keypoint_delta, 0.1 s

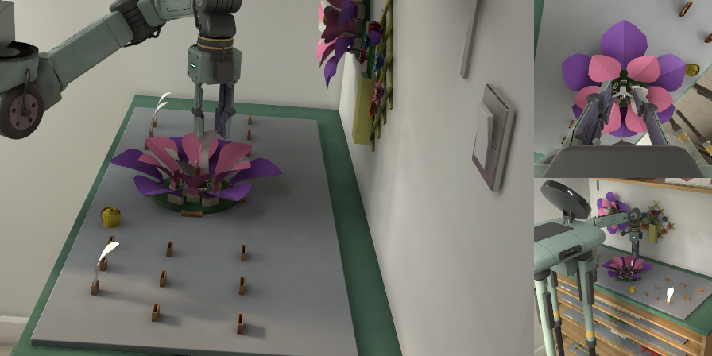R -63 524 1475, 0 100 0, -87 0 -50, 35. Base. Camera 695, 3 39 92, 100 -8 0

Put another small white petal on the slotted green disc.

R499514500498500498506500502 B500500500
